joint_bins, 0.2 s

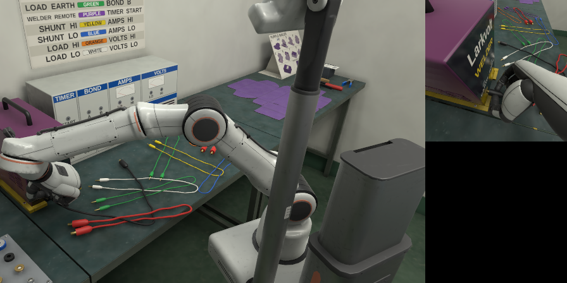R joints -71 41 66 -63 96 134, 434 606 43, 38 36 -85, 31 -92 -25, 4, tips 25 48 154, 26 82 156, 9 64 89, -14 62 79, -31 59 72. Torso joints 370. Base. Camera -485 591 717, 75 -44 -49, -47 -88 8

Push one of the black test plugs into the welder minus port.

129 130 125 128 129 126 0 128 130 127 128 127 127 128 128 128 128 128 128 128 128 128 128 128 128 128
